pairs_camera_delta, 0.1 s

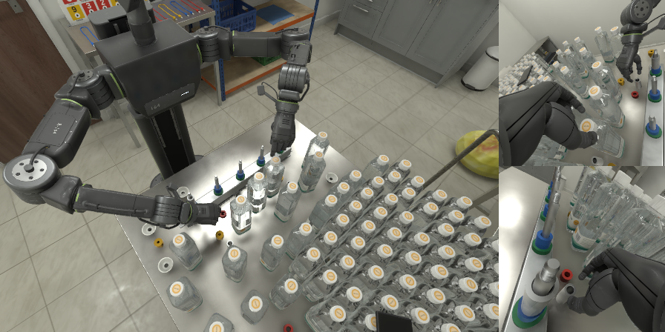R -130 160 806, -5 40 91, 99 -13 11, 18, tips 12 18 104, 13 61 105, 6 37 62, -8 34 55, -18 32 50. L 69 -56 740, -17 55 82, 4 -82 57, 21, tips 13 -16 105, 13 -63 106, 5 -36 62, -8 -34 55, -18 -33 50. Base. Camera 823, 3 -57 -82

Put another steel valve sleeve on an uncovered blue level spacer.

R: position x=-2 y=+11 z=+22 rotation rx=-0.1 ry=+0.0 rz=+0.0 grip=+1 thumb thumb_x=+0 thumb_y=+0 thumb_z=+0 middle middle_x=+0 middle_y=+0 middle_z=+0 ring ring_x=+0 ring_y=+0 ring_z=+0 little little_x=+0 little_y=+0 little_z=+0 | L: position x=+0 y=+0 z=+0 grip=+1 thumb thumb_x=+0 thumb_y=+0 thumb_z=+0 index index_x=+0 index_y=+0 index_z=+0 middle middle_x=+0 middle_y=+0 middle_z=+0 ring ring_x=+0 ring_y=+0 ring_z=-1 little little_x=+0 little_y=+0 little_z=+0 | base forward=+0 left=+0 turn_left=+0.0
